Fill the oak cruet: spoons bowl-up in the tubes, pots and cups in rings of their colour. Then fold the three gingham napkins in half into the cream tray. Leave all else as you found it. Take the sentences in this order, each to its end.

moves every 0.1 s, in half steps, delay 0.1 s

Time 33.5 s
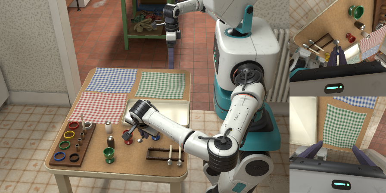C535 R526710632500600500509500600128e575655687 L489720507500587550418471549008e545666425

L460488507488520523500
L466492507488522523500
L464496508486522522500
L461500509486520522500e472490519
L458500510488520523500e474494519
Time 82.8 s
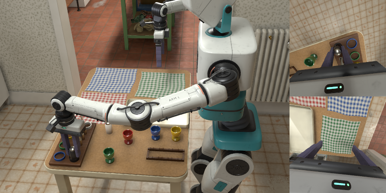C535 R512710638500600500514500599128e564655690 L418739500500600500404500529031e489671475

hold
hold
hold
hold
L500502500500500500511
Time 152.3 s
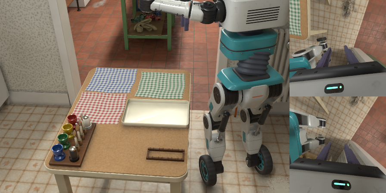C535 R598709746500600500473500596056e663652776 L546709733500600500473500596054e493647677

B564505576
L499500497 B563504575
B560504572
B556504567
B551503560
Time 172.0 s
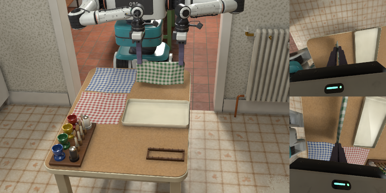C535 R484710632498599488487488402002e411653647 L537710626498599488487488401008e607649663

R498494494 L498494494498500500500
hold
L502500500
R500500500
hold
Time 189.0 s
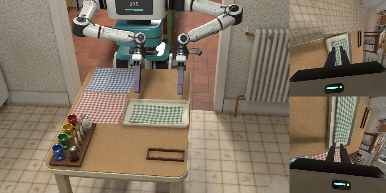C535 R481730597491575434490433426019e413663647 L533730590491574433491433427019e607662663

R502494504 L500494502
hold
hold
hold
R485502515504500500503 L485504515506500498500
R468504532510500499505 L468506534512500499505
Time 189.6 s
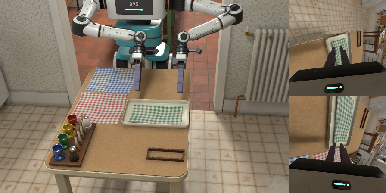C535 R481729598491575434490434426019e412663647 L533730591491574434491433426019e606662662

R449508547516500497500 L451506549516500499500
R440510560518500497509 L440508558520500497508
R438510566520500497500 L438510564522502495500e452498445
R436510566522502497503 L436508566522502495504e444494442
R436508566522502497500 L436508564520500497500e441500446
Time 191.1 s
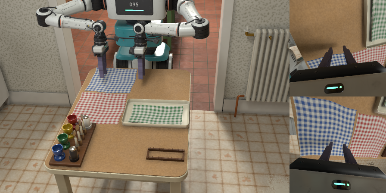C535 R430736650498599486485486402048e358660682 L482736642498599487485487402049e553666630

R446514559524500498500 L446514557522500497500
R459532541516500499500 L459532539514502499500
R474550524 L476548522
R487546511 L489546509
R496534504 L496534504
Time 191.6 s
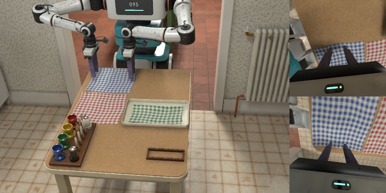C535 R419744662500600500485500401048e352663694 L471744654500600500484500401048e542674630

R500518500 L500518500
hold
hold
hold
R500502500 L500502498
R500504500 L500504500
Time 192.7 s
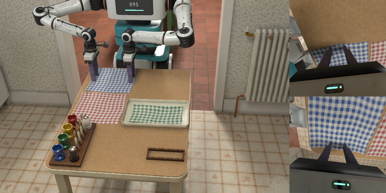C535 R418749662500600500485500401048e352665693 L471749654500600500484500401048e542676630

L500506500
R500506500 L500508500
R500504500498500500494 L500506500500500500494
hold
R500506500
L502504500500500500494
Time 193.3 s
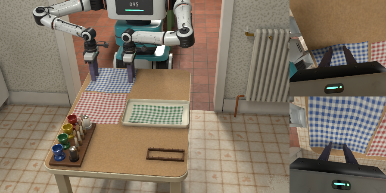C535 R418749663499600500485500401045e352665693 L471749654500600500484500401043e542676630

R498504496498500500494
L500504498500500500494
R498506494498502500494 L500506498
L500506498500498500494
R498506496498500500494
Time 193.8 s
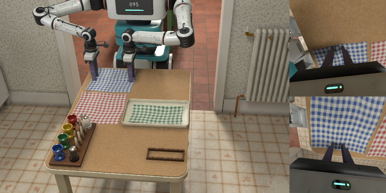C535 R418749663500600500484500401031e352665693 L471749654500600500484500401026e542676630

L502504498500500500494
R498506496500500500494
L502506500500500498494
R498506496498500500494
L500506500500500500495
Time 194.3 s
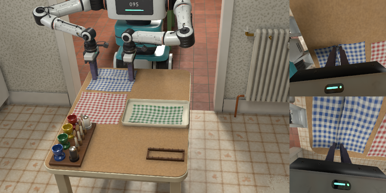C535 R418749663500600501484500401020e352665693 L471749654500600500484500401015e542676630

R498508498500500500495
L502506500500500500497
R498506498498500500497
L502506500502500498497
R498506496500500500497
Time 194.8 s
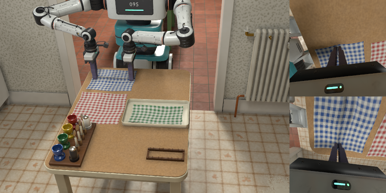C535 R419749663500600500485500401006e352665693 L471749654499600500484500401004e542676630

hold
L504506500500500500497
hold
hold
L504506500500500498504
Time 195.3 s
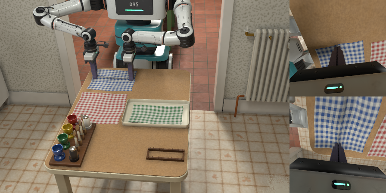C535 R419749663500600501485501401002e352665693 L470749654499600499484499401002e542676630

hold
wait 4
R498492494 L504492500502500498490
R498476494498502500500 L504478498
R498460498 L502460496500500498500
R498448500 L500448498
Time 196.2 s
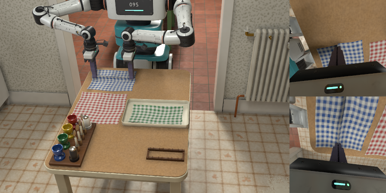C535 R418744662500600500484500401002e352663694 L471744654500600500484500401002e542673630

R500442500 L500444498500500498500
R500442496498502500500 L500444496
R502444494 L502444494500502498500
R502444494 L502444494
R503446492498500502500e502472494 L503446492496500500500
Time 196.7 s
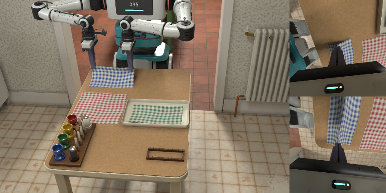C535 R419728661500600498483498401002e351657695 L471728653501600500483500401002e542664629

R505446488496500502500 L505446488494498500500
R507446484494500502500 L507448484494498500500
R509450479494500502500 L509450479496500500500
R516456471 L516456471496500502500
R522464463496498500500 L522464463494500502500
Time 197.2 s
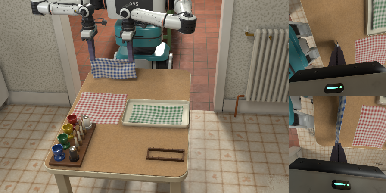C535 R420714657499600493483493402002e352651692 L473714648500600496484496401002e543657628

R525478454492498501500 L525478456492500501500
R525490450490500501500 L527490452490498499500
R527498450490500501500 L530496448490498499500
R530500448492500501500e531490458 L529500450490500501500
R529500448492500501500 L529502450492500501500
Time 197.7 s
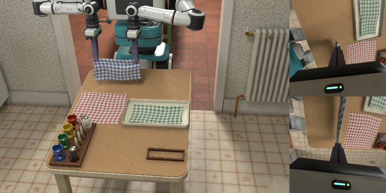C535 R428710644498599486484486402002e359649681 L480710635499599488485488402002e553654629

R529500448492498499500 L531502450492500499500
R529502450492498499500 L529502450492500499500
R527502450492500501500 L529502450492498501500
R527500450492500501500 L529502450492498501500
R529500450492500501500 L529500450492500499500
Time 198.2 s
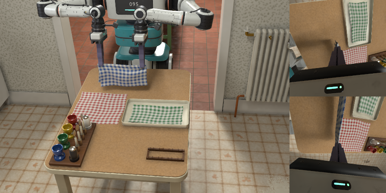C535 R437710628497598479485479403002e369647669 L490711620498598480486480403002e565654632

R529500450492500501500 L529500450492500499500
R529500450492500499500 L529500450494500502500
R527500450492498499500 L529502450494500502500
R528500448492498501500e534492476 L529500450492500501500
R530500448492500501500 L529500450492498501500
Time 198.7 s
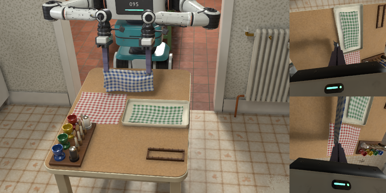C535 R445710613496596473486472405002e378647661 L498711606497597474486474405002e573655635

R529498450492500501500 L531502452492498499500
R527500450492500501500 L529502450492500499500
R527500450492500499500 L529500450492500501500
R529500450492500499500 L531500450492500501500
R529500450492500501500 L529500452492500501500
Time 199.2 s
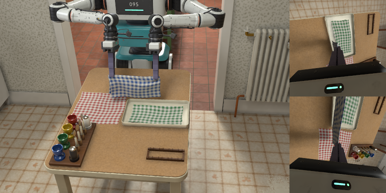C535 R453710599496594466486466407002e389647655 L506711592496595468486467407002e579656638

R528500448492498501500 L529500450492498499500
R527500450492498501500 L529502450492498499500
R527500450492500501500 L529500450492500501500
R529500450492500501500 L529500450492500501500
R529500448492500501500 L531500450492498501500
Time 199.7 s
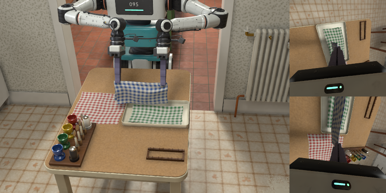C535 R461710585494592460487460409002e400648650 L514711578496592461487461409002e583657640

R527500450492500499500e543496489 L529500450492498499500
R527500450492500499500e543496491 L529500450492500499500
R528498448492498501500e547502491 L529500452492500501500
R527500450492498501500e551508489 L531500450492500501500
R527498450492500501500 L529500450492500501500
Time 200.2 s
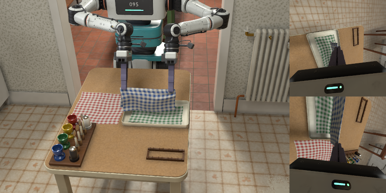C535 R469710570494589454488454412002e414649647 L523711564495589455488455412002e584658641

R525498454492500501500 L527500456494500500500
R523500459 L525500462494498500500
R516500469494500500500 L518500469494498500500
R509500479 L511500479496500500500
R503498488 L507498490
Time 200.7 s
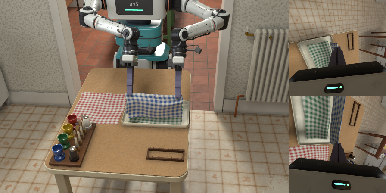C535 R475710560494587450489450414002e425651646 L528711554495587451488451414002e584659640

hold
hold
R498500500 L500500500
hold
hold
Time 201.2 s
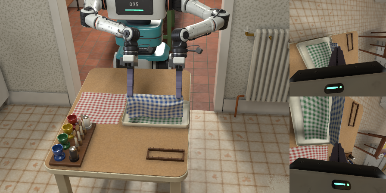C535 R475710560494586450489450414002e425651646 L528711554495587451488451414002e584659640

hold
hold
hold
R500506500 L502506500498500500500
R502514500498500502500 L502514500
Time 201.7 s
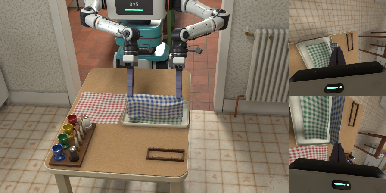C535 R475711560494586450489450414002e425652646 L528712554495587450488450414002e584659641

R502522500 L500522500498500502500
R502526502498500502500 L500524500496500502500
R504526502 L502526502
R504524502496500500500 L502526504496500500500
R504524506 L501524508494498502500
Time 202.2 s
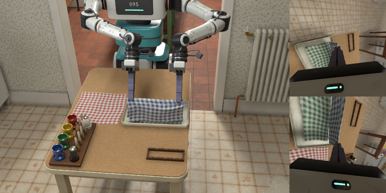C535 R476717560493585448489447416002e425655646 L529718554494585448489448415002e586663642

R501524510496500502500 L501520512
R503520514496500502500 L501518516496500502500
R503518518496500500500 L503516518
R503518520496500500500 L503516520496500500500
R503518520496500502500e488498501 L503516520494500500500e519500515
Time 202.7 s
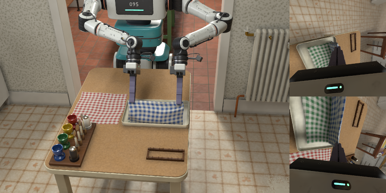C535 R476723564493583444489444418002e421658646 L529723559493583444490444418002e590665645

R503516522496500502500 L503516520
R503514522496500500500 L503514518496500502500
R503516520496500500500 L501516520
R503518520496500502500 L501516520496500500500
R503518520496500502500 L503518518496500500500
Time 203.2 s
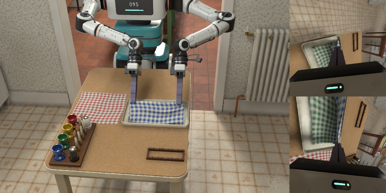C535 R477728570492580441490440420002e418658646 L530728564493580441490441420002e594666649

R503518518496500500500 L503518518496500502500
R503518518 L503516518496500502500
R503516518496500500500 L503518518496500500500
R503516520496500502500 L503518518496500500500
R501518520496500502500 L503518520496500500500
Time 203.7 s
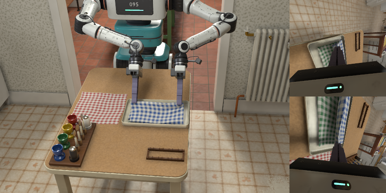C535 R478733576492578438490437423002e417661646 L531733569492578438491437423002e598669653

R503518518 L503516520496500500500
R503518520496500500500 L501516520496500500500
R503516520 L503516518
R503516520498500502500 L503516518498500502500
R503518520498500502500 L503518520
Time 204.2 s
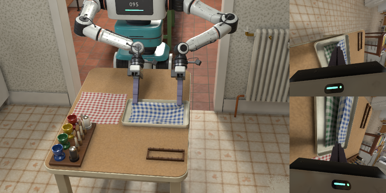C535 R479737581491576435491435425002e416663647 L531737575492576436491435424002e600671656

R503518520496500500500 L503516520496500500500
R501514518e502504500 L501514518
R501512516e502502500 L501512516498500500500
R503510512498500500500e502502500 L501510512
R501508508 L501508508498500500500
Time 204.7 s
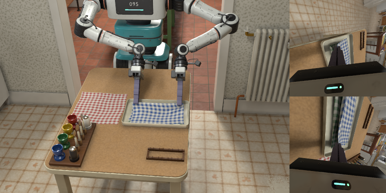C535 R479741586491574434491433426002e416665647 L532741580492575434491434426002e602673658

R500502504
hold
L500500500
hold
R500500500500500500515 L500500500500500500515
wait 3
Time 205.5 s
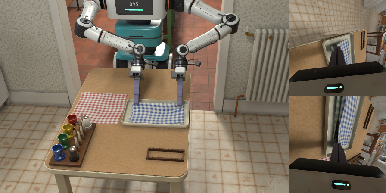C535 R479742587491574433491433426008e416665647 L532742580492574434491433426002e602673658

hold
hold
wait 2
R502494506 L502494506
R503488512 L501486512
R503480516 L501480518
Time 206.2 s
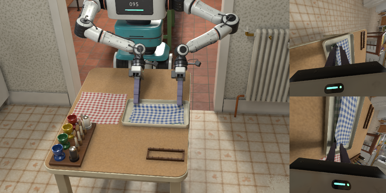C535 R480741588491574433491433426017e416664647 L532741581492574434491433426017e603672659

R501476520 L503476520
R503474522 L503474520
R503472520 L503472520
R503470518 L503472520
R501470516 L503470518
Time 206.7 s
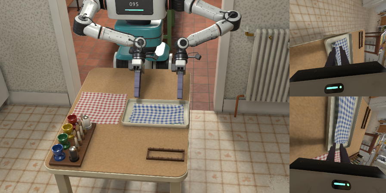C535 R480734593491574433491433427017e415660647 L533734587492574434491433426017e605669662

R501474514 L503472514
R503476512 L501476512
R501482510 L501482510
R501488508 L502488506
L500494502
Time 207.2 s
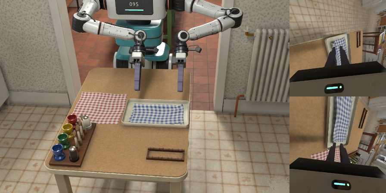C535 R481727597491574433491433427017e414657647 L533727590492574434491433426017e607667664

hold
hold
R480502499506500500500 L480502499506502500500
R460504499512500499505 L458506499512502499505
R438506500516500497500e439486512 L440508498516500497500e450504437
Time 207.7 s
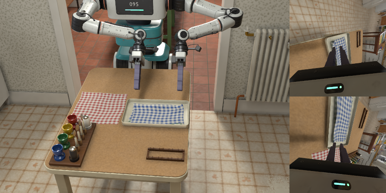C535 R478727597491576436491435424017e410657647 L530727590491576436490435424017e604668660

R426508499520500497508 L426508497520500497508e435500426
R420508499522502497500 L420508499522500497500
R420510501522502497503 L420510499522502497500
R420508501522500497500 L420508499522502497503
R420508501524500496503 L420508499522500497506
